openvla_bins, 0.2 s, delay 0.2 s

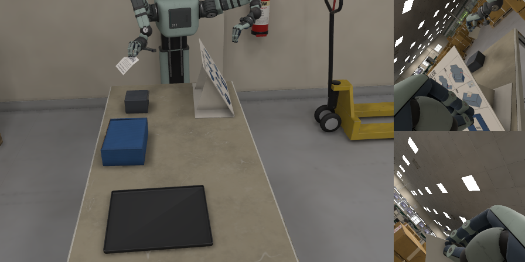R -326 -389 2178, -12 86 -49, -7 -50 -86, 0, tips 13 33 104, 19 42 105, 3 42 103, -10 38 102. L 213 -516 2395, -27 93 26, 69 0 73, 0, tips 12 -35 104, 18 -42 105, 3 -41 105, -10 -42 102. Base. Camera 975, -1 -86 -50

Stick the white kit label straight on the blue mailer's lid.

128 128 128 128 128 128 0 128 128 128 128 128 128 128 128 128 128 128 128 128 128 128 128 128 128 0 128 128 128 128 128 128 128 128 128 128 128 128 115 82 145
